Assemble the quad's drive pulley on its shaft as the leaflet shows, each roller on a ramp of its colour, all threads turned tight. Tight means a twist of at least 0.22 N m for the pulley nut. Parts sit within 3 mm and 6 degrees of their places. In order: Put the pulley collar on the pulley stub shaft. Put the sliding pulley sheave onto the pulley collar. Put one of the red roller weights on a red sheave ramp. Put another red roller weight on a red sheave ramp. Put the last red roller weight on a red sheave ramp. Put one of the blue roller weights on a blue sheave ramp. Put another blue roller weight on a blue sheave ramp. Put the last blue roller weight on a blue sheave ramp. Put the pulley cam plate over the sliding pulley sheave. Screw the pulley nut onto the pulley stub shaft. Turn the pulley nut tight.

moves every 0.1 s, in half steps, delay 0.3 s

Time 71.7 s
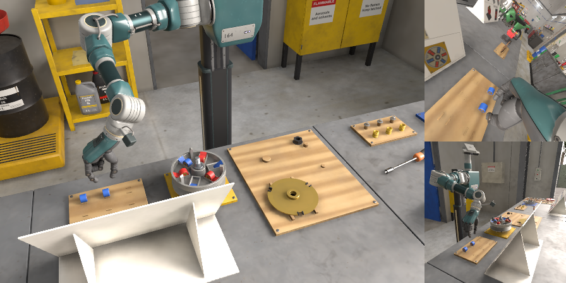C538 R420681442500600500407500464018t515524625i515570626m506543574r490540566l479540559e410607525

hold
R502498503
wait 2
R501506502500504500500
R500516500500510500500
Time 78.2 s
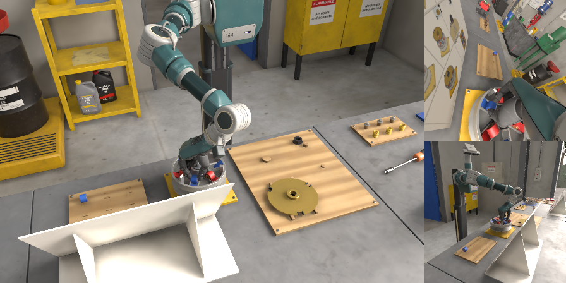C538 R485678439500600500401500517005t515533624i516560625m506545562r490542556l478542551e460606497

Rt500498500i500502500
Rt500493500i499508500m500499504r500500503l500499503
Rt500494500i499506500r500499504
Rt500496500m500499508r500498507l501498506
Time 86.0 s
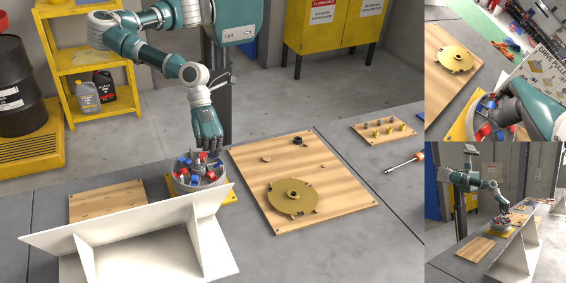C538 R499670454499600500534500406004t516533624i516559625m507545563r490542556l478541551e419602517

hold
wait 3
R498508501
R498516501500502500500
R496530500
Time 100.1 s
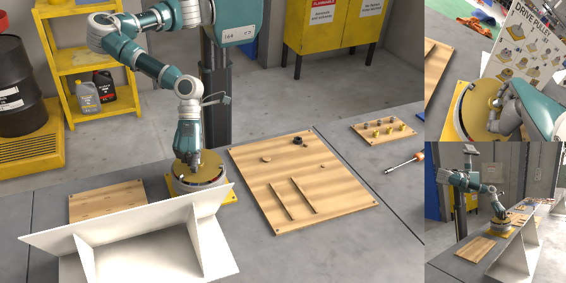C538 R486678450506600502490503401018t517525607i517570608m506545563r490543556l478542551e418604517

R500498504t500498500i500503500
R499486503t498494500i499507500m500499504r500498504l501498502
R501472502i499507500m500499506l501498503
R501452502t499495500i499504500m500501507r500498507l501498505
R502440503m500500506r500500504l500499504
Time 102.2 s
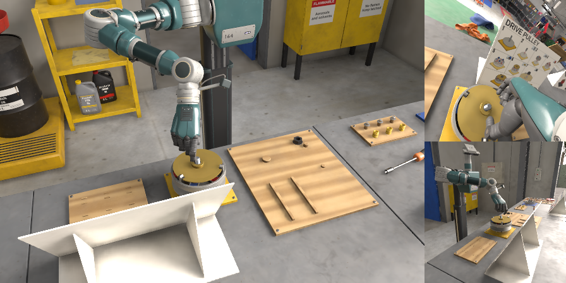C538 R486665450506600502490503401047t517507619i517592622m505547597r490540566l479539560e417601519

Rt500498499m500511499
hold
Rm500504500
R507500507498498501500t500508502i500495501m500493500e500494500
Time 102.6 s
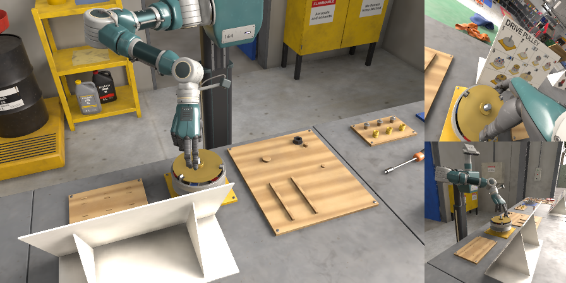C538 R486665450506600502490503401096t516489623i523606624m506599626r490540566l479539560e417601519

R519500514498492501500t500513502i500489501m500488500
R538500526498480501500t500514502i500488501m500488500
R561502540500464500500t500509500i500489500m500488500
R585504555498452501500i500489500m500488500
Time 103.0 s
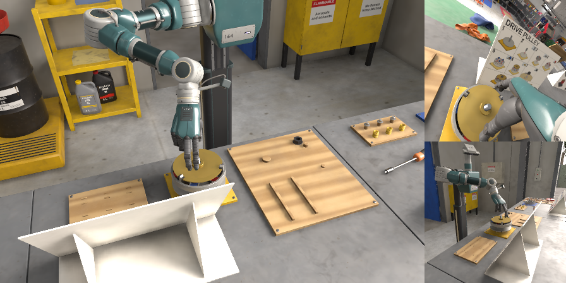C538 R486665450505600502490503400096t515489623i524604625m506605625r490540566l479539560e417601519

R603506565497442499500i500489500m500488500e521492482
R613506570497438499500t499487498i500489500m500488500
R615504574498436501500t500494500i500500499m500499500
R616506575498434501500t500513500i500497500m500497499r500500499l500500499
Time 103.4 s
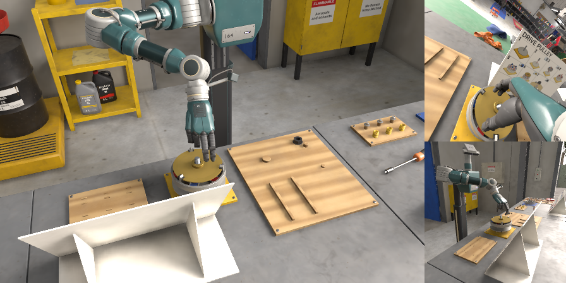C538 R497666457504600502512502401069t516505626i524589626m506588625r490540566l479539560e419600517

R615506574497434499500t500501500i500497500m500497500r499500500l501500500e556486465
R614506572497434499500t500501499r499500500l501500500
R614506572498434501500t500501499i500495500m500497500r500500501
R615506574500436500500t500508499i500497500
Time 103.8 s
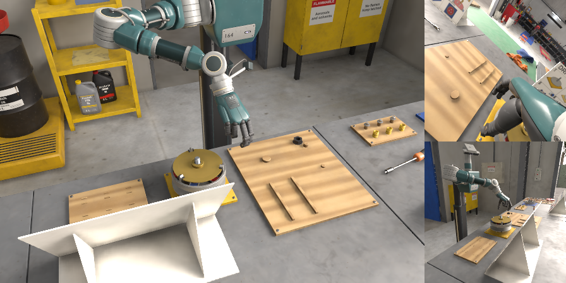C538 R520667472502600502554501416066t515500625i524582625m506580625r490540566l479539560e428598511

R614506572500436500500t500510500
R604508567497434499500t500512500
R588510556497432499500i499495499m500495499r500500499l500500499
R572520547499442498500t501522497i499488498m500489497r500500497l500500498e569512482
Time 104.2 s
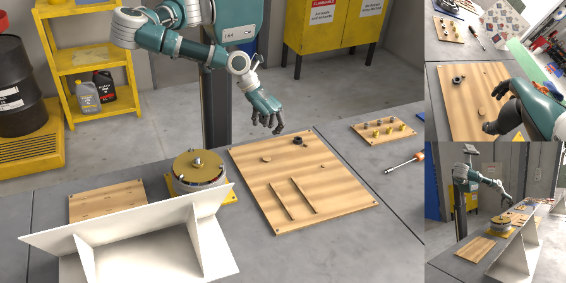C538 R543669486500600501586500449055t515506625i524576625m506576625r490540566l479539560e443595503

R567534543499462498500t500502500i500501500m500501501r500500499l499500500
R556550536499482498500t500498500r500500501l500500501
R538562526500494500500
R517558515
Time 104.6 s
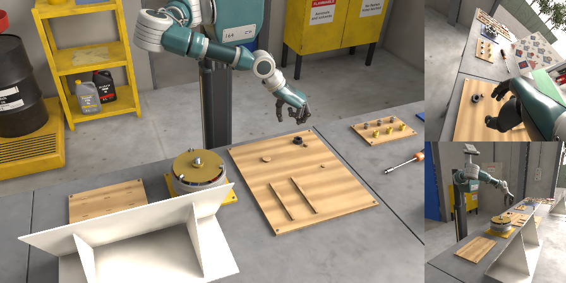C538 R562671497499600500600501491035t515520624i523570625m506571624r490540565l479539559e460596498

R505542508
R502522503
R501510502
hold
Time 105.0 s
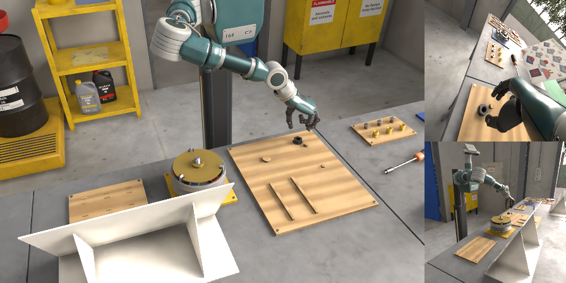C538 R570684503499600500600501499042t515518624i524575625m506575626r490540566l479539560e471603496

hold
hold
hold
R499498503500494500500
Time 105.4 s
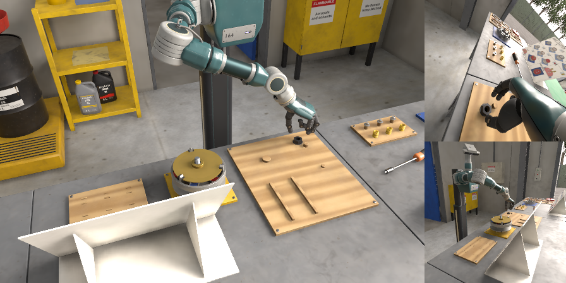C538 R570686502500600500600500499042t515518624i524575625m506575626r490540566l479539560e471604496

R502498503500490500500e510488501
R502498503499492498500e525448506
Re528448506
hold
R499500503
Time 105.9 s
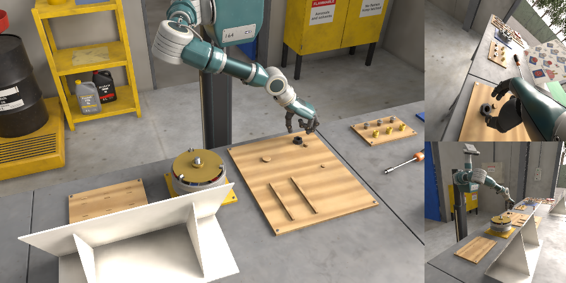C538 R570686503500600500600500504042t515518624i524575625m506575626r490540566l479539560e473600496

hold
hold
hold
hold
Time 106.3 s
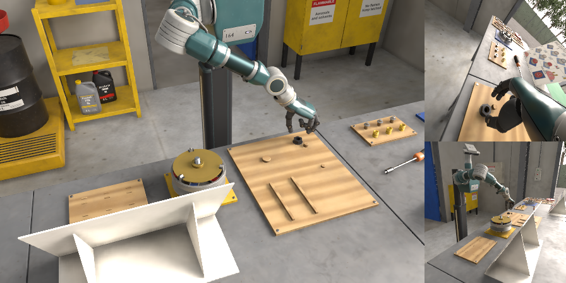C538 R570685502501600500600499504042t515518624i524575625m506575626r490540566l479539560e475596496

hold
R500502504
hold
hold
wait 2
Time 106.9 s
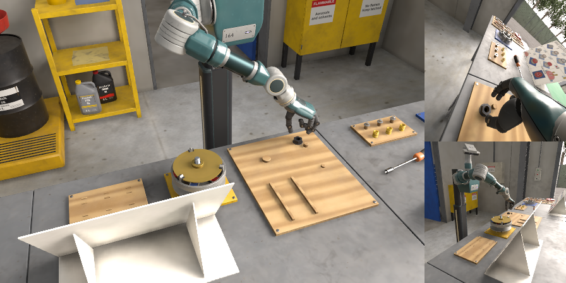C538 R570686503500600500600500504042t515518624i524575625m506575626r490540566l479539560e475597496

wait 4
R499508503
R498520504498502501500
R498534504499504503500
R498540504501506502500t500504500i500498500m500496499
R499534503500506500500t500506500i500495500m500494499
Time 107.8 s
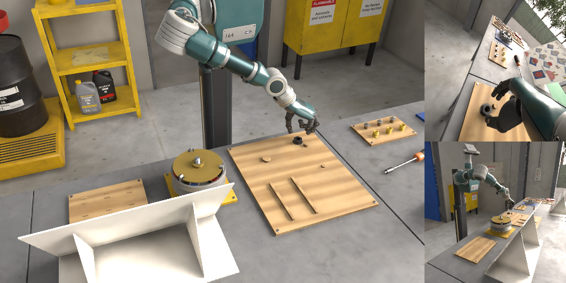C538 R570688503500600500600500504042t515518624i524575625m506575626r490540566l479539560e475597496

R498524504
Rt500504500i500495500m500495500
R500504504t500504500i500495500m500496500
Ri500495500m500496500
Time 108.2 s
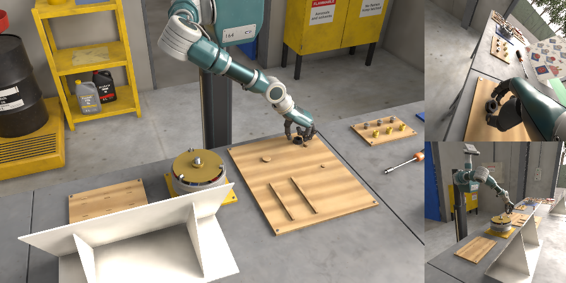C538 R569694503500600500600500500032t515523624i524571625m506570625r490540566l479539560e477601496

Rt500504500i500495500m500495500
Rt500504500i500495500
Rt500499500i500495500m500501500
Rt500502500i500499500m500499500
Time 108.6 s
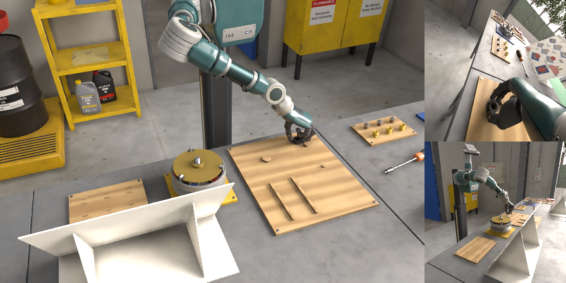C538 R569695503500600500600500500024t515527624i524565625m506566625r490540566l479539560e477602496

Rt501515496i499494498m500493497r500500498l500500499
Rt502527491i498490496m500487495r500500497l501500497
Rt502523493i498491497m500489496
Rt502524491i498490496m500487495r500500497l501501497
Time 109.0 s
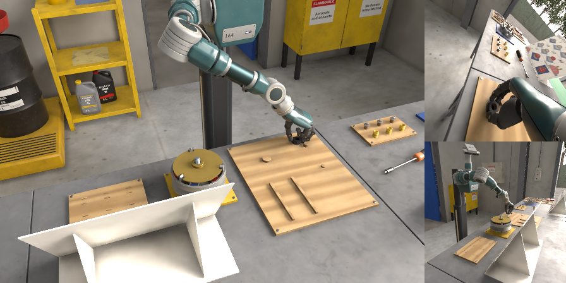C538 R569695503500600500600500500023t515526625i524563626m506566625r490540566l479539560e477602496

R501494502500502500500t502525491i498489496r500500497l501500497
R501482502500506500500t502525490m499486494
R499460503500510500500t502525490r500500497l500500498
R499436503498518501500l500500498e484462505
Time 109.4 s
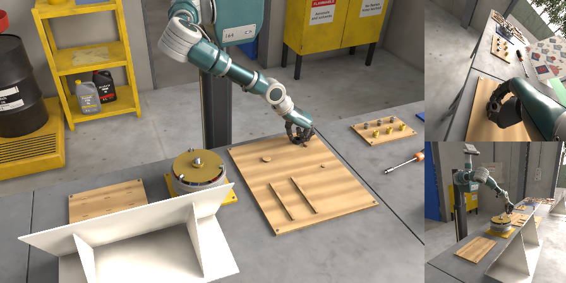C538 R569695503500600500600500500018t516530624i523562625m506565625r490540563l479539556e477602496

R492412498498526501500m500485494r500501497e473446510
R479394490500532500500t501527489i498487495m501484493l500501498e457436515
R459396476500536500500t502530487i498485494m500483492r500501498
R439414463500542500500t502532486m500482491
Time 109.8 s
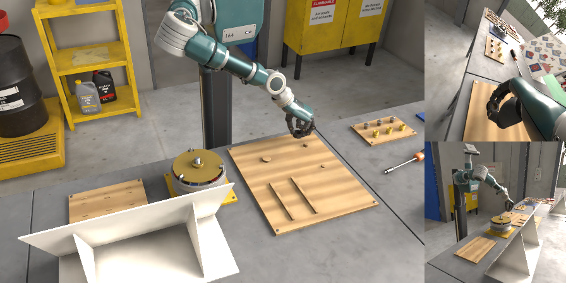C538 R569685502500600499600500491018t516531624i523562625m505565625r490540559l479539553e474598496

R423442454501548502500r500501499l500501499
R411466445501552502500
R402482439499552503500r499501499l500501499e415498526
R395494436498548501500e414506529
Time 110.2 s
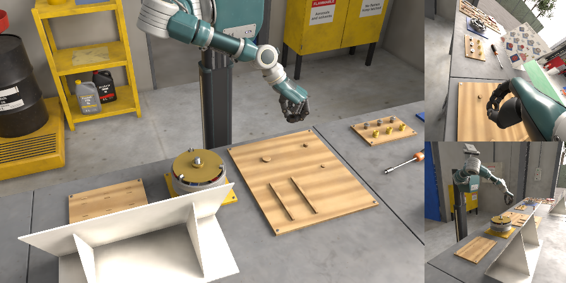C538 R557665495500600500592500460017t516531624i524561625m506565625r490541557l479540552e458585501

R395498436498544501500e415516530
R394500437498542501500r500501499e413536531
R394500434499542503500e419538533
R394498434499542503500e432530534
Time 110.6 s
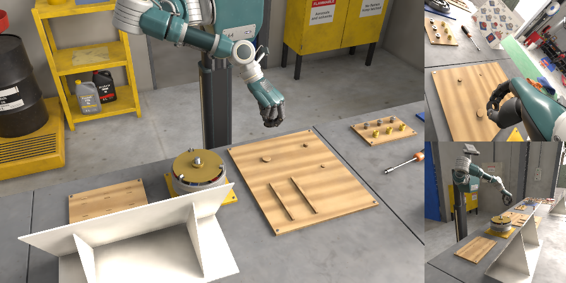C538 R536663482500600500573500432017t516531624i524561624m506565625r490542556l478541551e440587506

R395498436498542501500e440520536
R395498436498542501500e444530535
R398498437500540500500e448536533
R403498441500538500500e459530528
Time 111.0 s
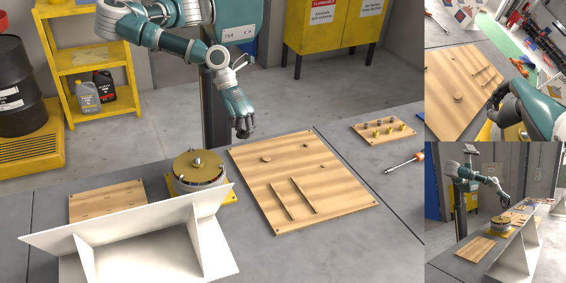C538 R517663470500600500553500415017t516531624i524561624m506565625r490543556l478541551e429592511

R416498449498534501500e472514523
R432498460499528503500
R453498471499520503500
R469496482498512501500
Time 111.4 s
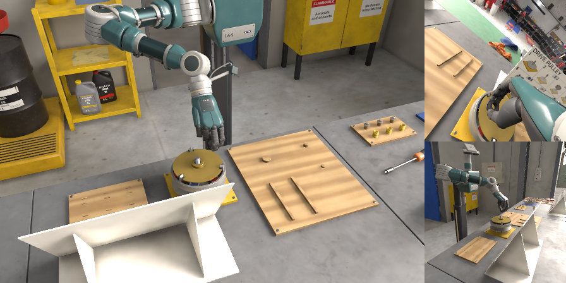C538 R495663455500600500525500403017t516531624i524561624m506565625r490543556l478541551e417598519

R483498492498508501500
R493498497
hold
hold
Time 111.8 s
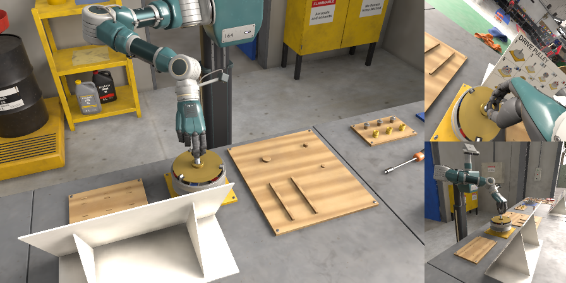C538 R487663451499600500514500401017t516531624i524561624m506565625r490543556l478541551e415599521

Rt501532486i498486495r500501500
hold
hold
hold
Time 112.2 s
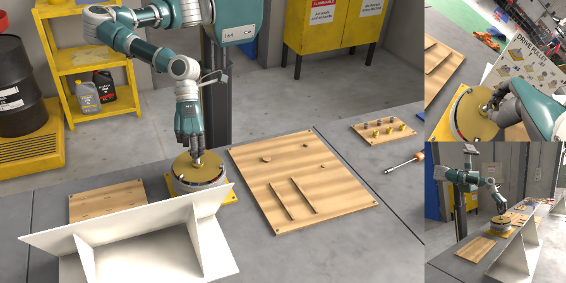C538 R487663450499600500514500401017t516531624i524561624m506565625r490543556l478541551e415599521

R505506504
R505514504
R507522503
R505524504
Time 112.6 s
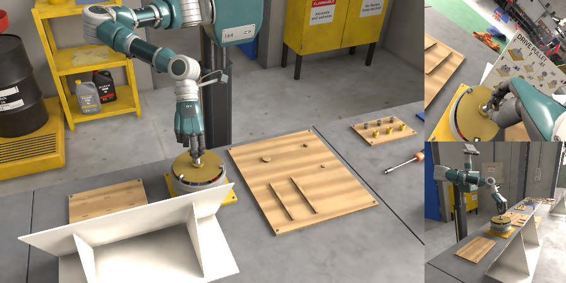C538 R487663450499600500514500401017t515531624i525560624m506565625r490543556l478541551e416599520

R504522502
R502518503
hold
Rt503532486i497488496m499480491
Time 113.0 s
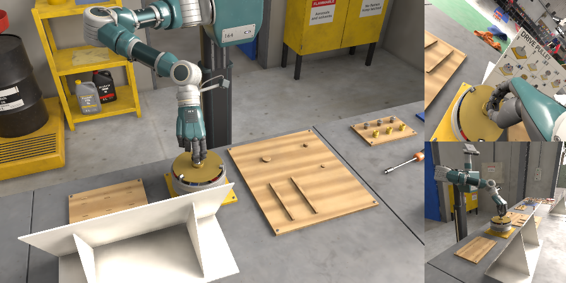C538 R488668450499600500514500401017t515531624i525560624m506565625r490543556l478541551e416600519

hold
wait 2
R500500500500522500500
R499502498500548500500
R501502497500578500500e553482460
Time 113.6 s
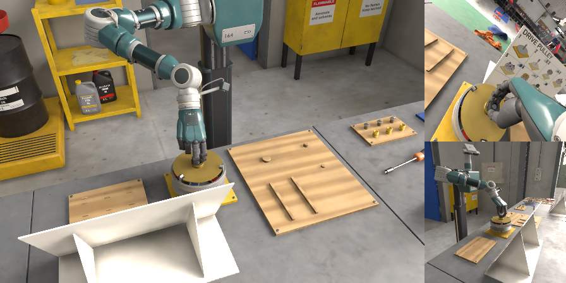C538 R488669450499600499514500401017t514531624i524559625m505565625r490543556l478541551e417601519

R498502497500600500500
R498502497499614503500t504533485m500481491
R498502497499616503500
R497500499498616501500
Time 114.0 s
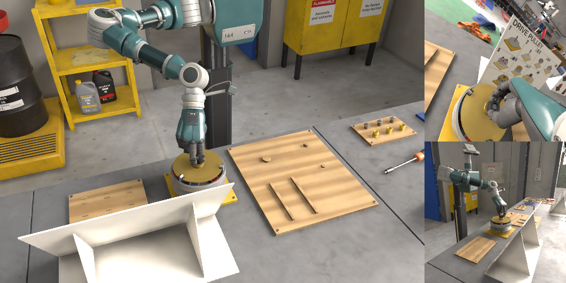C538 R488669450500600500485500401017t514530624i524559625m505565625r490543556l478541551e422599515

R497500499500616500500
R497500499500616500500
R497500502501616502500e579512471
R498500504500616500500e575504476
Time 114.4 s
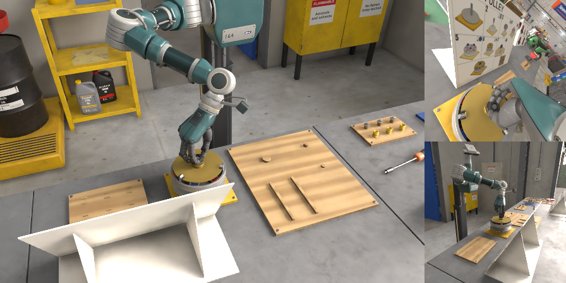C538 R488669449500600499414500449017t514530624i524559625m505565625r490543556l478541551e443598502

R499500506500616500500
R499500506498614501500t505532485e554514487
R500500507500614500500
R501500509498614501500
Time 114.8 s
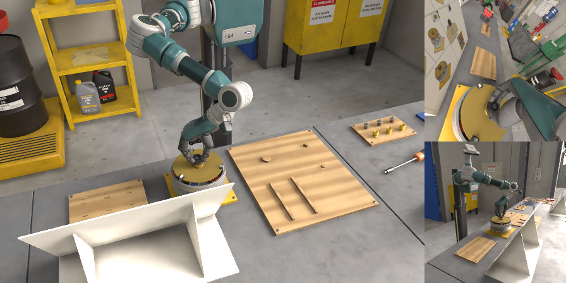C538 R487670449500600500401500517017t514531624i524559625m505565625r490543556l478541551e454600499

R501500509499614498500
R501500509499614498500
R504500510499614498500
R504500510497614499500e440506514
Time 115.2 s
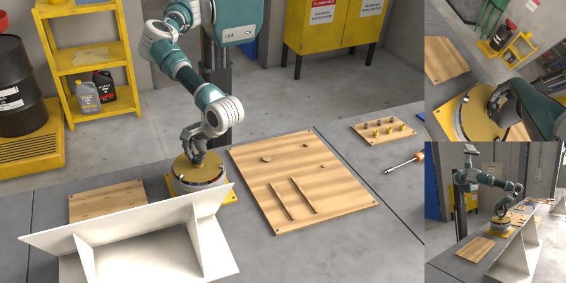C538 R486670450499600500452500588017t516531624i524560625m505565625r490543556l478541551e461605496

R505500508497614499500
R507500507497616499500
R506500506499612498500t501525491i497490496m500486494
R506500506499592498500t500509498i499497499m500495499
